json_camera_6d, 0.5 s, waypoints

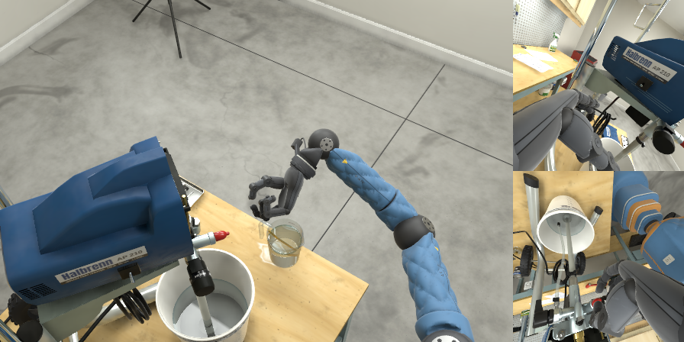R -15 76 1259, -96 22 -15, 18 96 23, 5, tips 17 31 108, 25 61 109, 6 44 75, -13 40 67. L -173 394 1055, 17 -48 86, 99 7 -15, 96, tips 17 13 122, 29 -106 123, 6 -107 125, -18 -107 121. Camera 1649, -3 -61 -79
{"right": {"position": [-0.015, 0.076, 1.259], "rotation": [-0.192, -0.193, 0.962, 0.179, 0.957, 0.228], "gripper": 0.005, "thumb": [0.017, 0.031, 0.108], "index": [0.025, 0.061, 0.109], "middle": [0.006, 0.044, 0.075], "ring": [-0.013, 0.040, 0.067]}, "left": {"position": [-0.173, 0.394, 1.055], "rotation": [-0.011, -0.871, -0.490, 0.985, 0.075, -0.155], "gripper": 0.096, "thumb": [0.017, 0.013, 0.122], "index": [0.029, -0.106, 0.123], "middle": [0.006, -0.107, 0.125], "ring": [-0.018, -0.107, 0.121]}}

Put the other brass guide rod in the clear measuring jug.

{"right": {"position": [-0.048, 0.051, 1.123], "rotation": [-0.047, 0.371, 0.927, 0.269, 0.899, -0.346], "gripper": 0.005, "thumb": [0.017, 0.031, 0.108], "index": [0.025, 0.061, 0.109], "middle": [0.006, 0.044, 0.075], "ring": [-0.013, 0.041, 0.066]}, "left": {"position": [-0.173, 0.394, 1.055], "rotation": [-0.011, -0.871, -0.492, 0.985, 0.075, -0.155], "gripper": 0.096, "thumb": [0.017, 0.013, 0.122], "index": [0.029, -0.106, 0.124], "middle": [0.006, -0.107, 0.125], "ring": [-0.018, -0.107, 0.121]}}
